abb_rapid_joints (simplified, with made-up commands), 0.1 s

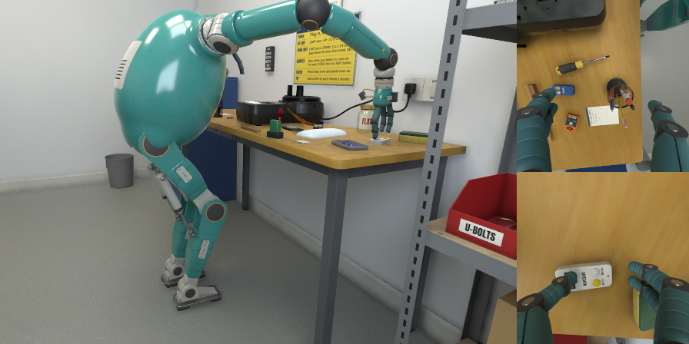R joints 88 95 -86 77 110 -59 -23, 516 -551 788, 14 5 -99, 92 36 15, 73, tips 0 -46 145, 12 44 146, -12 44 146. L joints -9 115 56 130 118 -90 43, 334 295 989, 1 0 -100, -98 22 0, 126, tips 0 75 146, 12 -74 147, -12 -74 147. Torso joints 393. Base. Camera -420 -1333 936, 49 83 -26, 87 -50 3
T_ROB_R: MoveAbsJ [88.0,95.2,-86.1,77.0,110.3,-58.9,-23.4], v10, fine, tool0;
T_ROB_R: g_MoveTo 72.6;
T_ROB_R: Set_thumb [0.0,-45.8,145.2];
T_ROB_R: Set_index [11.5,43.9,146.4];
T_ROB_R: Set_middle [-11.5,43.9,146.2];
T_ROB_L: MoveAbsJ [-9.0,115.2,56.0,129.6,118.4,-89.8,43.3], v10, fine, tool0;
T_ROB_L: g_MoveTo 126.1;
T_ROB_L: Set_thumb [0.0,74.8,145.7];
T_ROB_L: Set_index [11.5,-74.2,146.6];
T_ROB_L: Set_middle [-11.5,-74.0,146.6];
Set_torso [393.1];
Set_base [0.0,0.0,0.0];

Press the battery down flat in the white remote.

T_ROB_R: MoveAbsJ [87.3,95.2,-86.2,76.9,110.7,-57.4,-24.2], v30, fine, tool0;
T_ROB_R: g_MoveTo 71.7;
T_ROB_R: Set_thumb [0.0,-45.1,146.0];
T_ROB_R: Set_index [11.5,43.6,146.1];
T_ROB_R: Set_middle [-11.5,44.2,146.2];
T_ROB_L: MoveAbsJ [-9.0,115.5,56.0,129.4,118.5,-89.7,43.3], v20, fine, tool0;
T_ROB_L: Set_thumb [0.0,74.7,145.7];
T_ROB_L: Set_index [11.5,-73.6,146.8];
T_ROB_L: Set_middle [-11.5,-74.1,146.6];
